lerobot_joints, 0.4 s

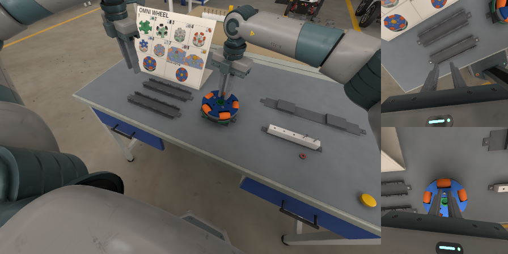R joints 94 -3 -91 71 -86 90 -92, 621 135 94, 0 0 -100, -23 -97 0, 18. L joints 113 73 -99 108 100 -100 18, 510 475 184, 0 0 -100, -30 -95 0, 35. Torso joints 608. Base. Camera 122 37 525, 54 27 -80, 45 -89 0
{"right_j1.pos": 94.1, "right_j2.pos": -3.1, "right_j3.pos": -91.3, "right_j4.pos": 71.4, "right_j5.pos": -85.7, "right_j6.pos": 89.7, "right_j7.pos": -92.2, "right_grip.pos": 14, "left_j1.pos": 113.2, "left_j2.pos": 72.7, "left_j3.pos": -99.3, "left_j4.pos": 107.9, "left_j5.pos": 100.4, "left_j6.pos": -99.8, "left_j7.pos": 17.8, "left_grip.pos": 27, "t1.pos": 607.9, "forward.pos": 0.0, "left.pos": 0.0, "turn_left.pos": 0.0}

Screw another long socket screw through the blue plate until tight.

{"right_j1.pos": 93.4, "right_j2.pos": -3.1, "right_j3.pos": -90.0, "right_j4.pos": 71.3, "right_j5.pos": -86.7, "right_j6.pos": 90.7, "right_j7.pos": -150.8, "right_grip.pos": 14, "left_j1.pos": 113.2, "left_j2.pos": 72.7, "left_j3.pos": -99.3, "left_j4.pos": 107.9, "left_j5.pos": 100.4, "left_j6.pos": -99.8, "left_j7.pos": 17.7, "left_grip.pos": 27, "t1.pos": 607.9, "forward.pos": 0.0, "left.pos": 0.0, "turn_left.pos": 0.0}
